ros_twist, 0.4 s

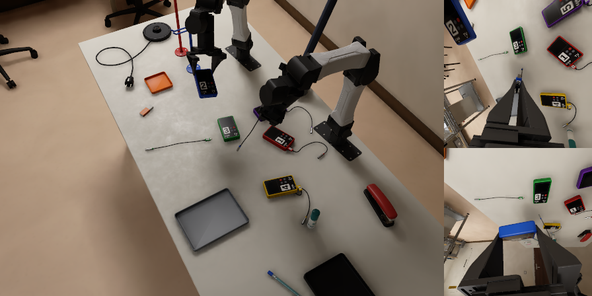R 400 -97 240, 30 42 -86, -93 33 -17, 65. L 336 167 246, 24 -41 -88, -58 67 -47, 10. Camera 931 793 1178, -33 -49 -80, -82 58 -1

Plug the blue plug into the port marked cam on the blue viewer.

right_twist: {linear: {x: -0.245, y: 0.062, z: 0.091}, angular: {x: -0.04, y: -0.25, z: 0.14}}
right_gripper: {position: 0.055}
left_twist: {linear: {x: 0.036, y: -0.099, z: -0.002}, angular: {x: -0.68, y: 0.83, z: 0.87}}
left_gripper: {position: 0.000}
